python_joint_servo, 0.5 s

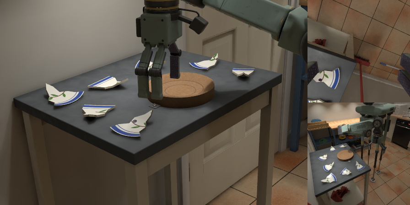R joints 13 106 -66 110 -66 102 -77, 513 309 158, 0 7 -100, -1 100 7, 120. Torso joints 618. Base. Camera 190 1085 496, 37 -84 -40, -92 -39 -5
arm.servo_j([0.232, 1.850, -1.144, 1.928, -1.157, 1.783, -1.339])
arm.gripper.move(0.120)
torso.move(0.618)
base.move(0.000, 0.000, 0.000)

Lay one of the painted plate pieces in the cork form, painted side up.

arm.servo_j([0.467, 1.799, -1.248, 1.836, -1.240, 1.704, -1.708])
